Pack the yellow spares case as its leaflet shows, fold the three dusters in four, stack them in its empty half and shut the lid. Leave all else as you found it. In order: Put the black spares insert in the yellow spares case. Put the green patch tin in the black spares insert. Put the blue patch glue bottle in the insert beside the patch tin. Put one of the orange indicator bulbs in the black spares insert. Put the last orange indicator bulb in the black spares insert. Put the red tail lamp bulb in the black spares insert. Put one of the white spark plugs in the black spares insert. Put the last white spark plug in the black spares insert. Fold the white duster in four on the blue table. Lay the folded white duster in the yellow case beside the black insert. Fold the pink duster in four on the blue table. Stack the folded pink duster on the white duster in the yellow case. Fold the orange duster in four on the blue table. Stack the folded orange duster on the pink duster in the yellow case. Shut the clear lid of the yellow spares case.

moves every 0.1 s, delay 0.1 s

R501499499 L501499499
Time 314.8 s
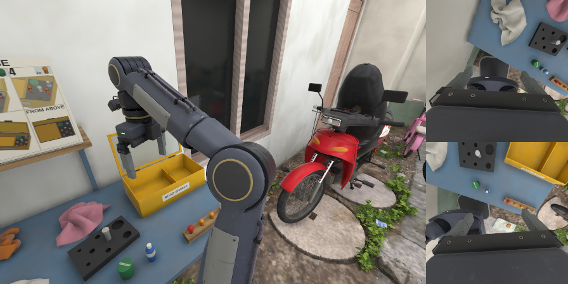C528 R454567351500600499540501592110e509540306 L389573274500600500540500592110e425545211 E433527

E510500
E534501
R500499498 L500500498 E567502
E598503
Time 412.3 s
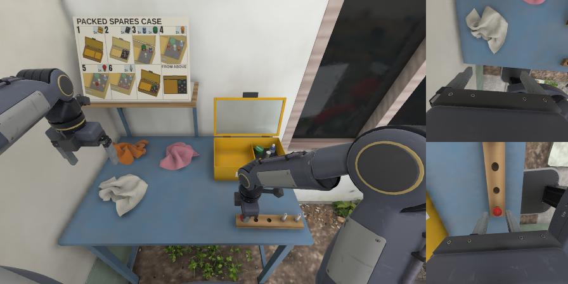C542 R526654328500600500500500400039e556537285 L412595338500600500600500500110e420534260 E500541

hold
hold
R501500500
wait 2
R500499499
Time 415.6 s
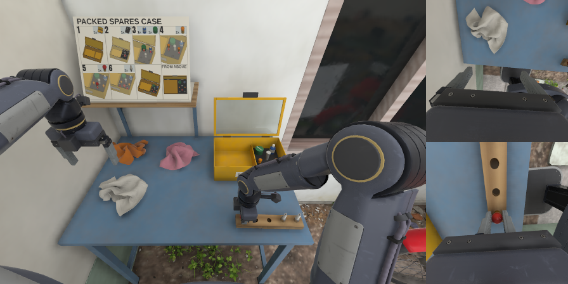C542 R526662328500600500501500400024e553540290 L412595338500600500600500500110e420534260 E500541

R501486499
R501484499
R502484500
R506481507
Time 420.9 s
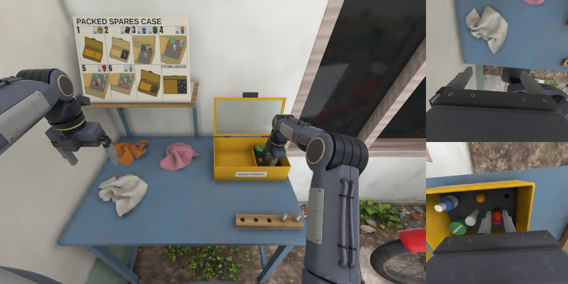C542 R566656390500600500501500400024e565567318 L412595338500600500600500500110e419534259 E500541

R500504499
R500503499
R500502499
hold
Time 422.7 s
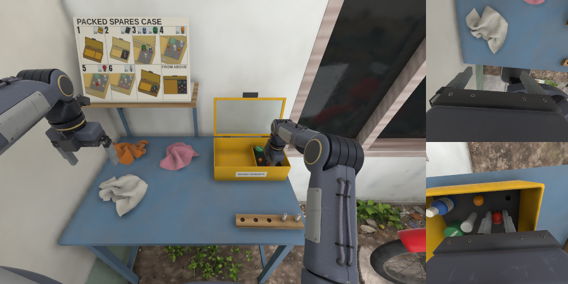C542 R566661391500600500501500400024e565569319 L412595338500600500600500500110e420534260 E500541

R500501499500500500510
R500500499500500500508
hold
hold
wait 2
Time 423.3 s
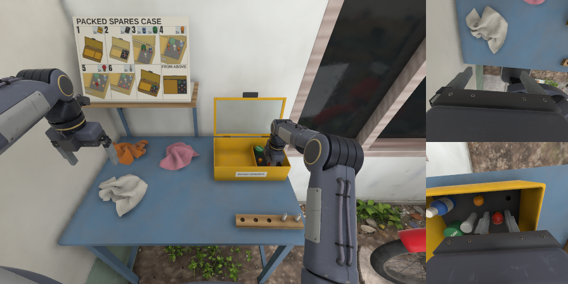C542 R566662391500600500501500400032e565569319 L412595338500600500600500500110e420534259 E500541

hold
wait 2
R500489499
R500479499
R500475499
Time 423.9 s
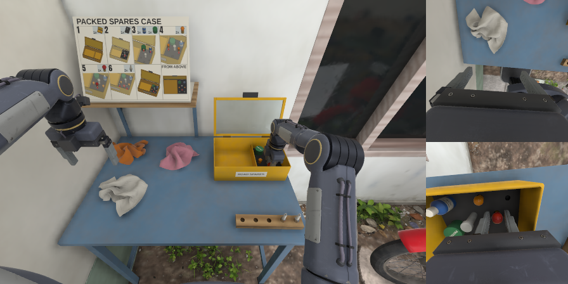C542 R566658390500600500501500400032e564567318 L412595338500600500600500500110e419534259 E500541

R500477498
R500476496
R500477492
R499477490
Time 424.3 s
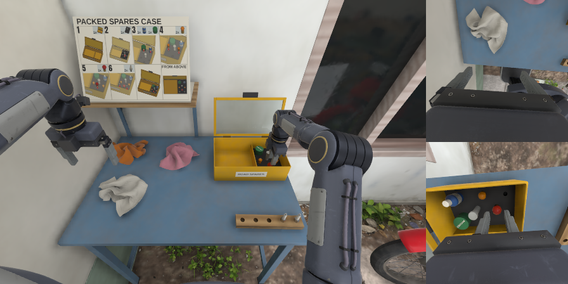C542 R566648389500600501501501400032e564562314 L412595338500600500600500500110e420534259 E500541

R499479488500500500497
R499486481
R499494473
R499497469500500500496
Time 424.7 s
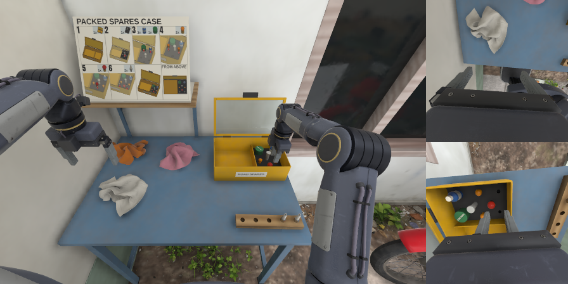C542 R565641383500600501501501400029e565554307 L412595338500600500600500500110e420534259 E500541

R500497469500500500497
R500498469
R499498469
R498499466
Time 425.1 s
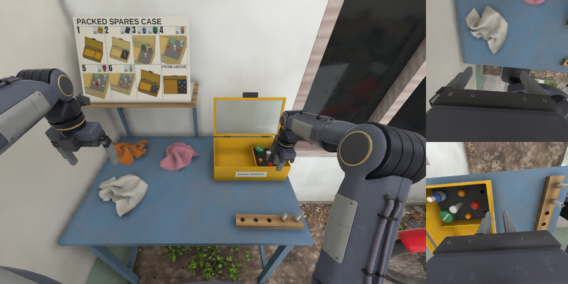C542 R565640369500600501501501400026e567546297 L412595338500600500600500500110e420534260 E500541

R499501464
R500502464
R500501463
R499501463
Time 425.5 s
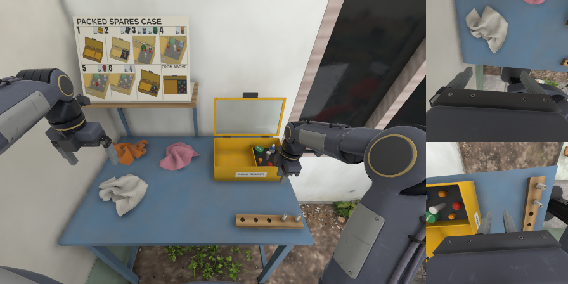C542 R564641354500600501501501400026e569540285 L412595338500600500600500500110e420534260 E500541

R499502463
R500502464
R500502463
R500502462
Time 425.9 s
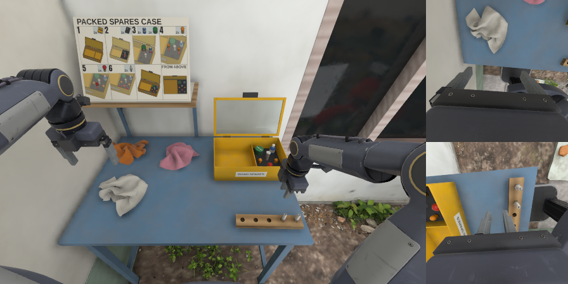C542 R564642338500600501501501400026e571536273 L412595338500600500600500500110e420534260 E500541

R499503466
R499512479
R500521492
R501516499
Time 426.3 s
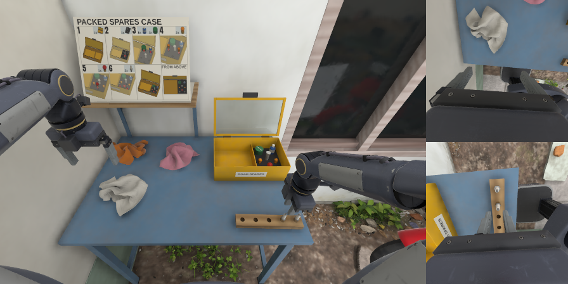C542 R564646327500600501501501400026e572535270 L412595338500600500600500500110e420534260 E500541

hold
R500499499
hold
hold
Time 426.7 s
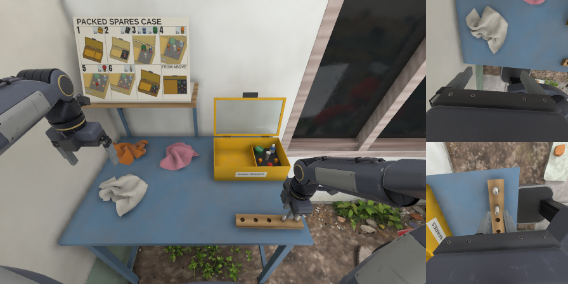C542 R564649327500600501501501400026e572535271 L412595338500600500600500500110e420534260 E500541

R500502500
R500505499
R500507499
R500509499500500500497
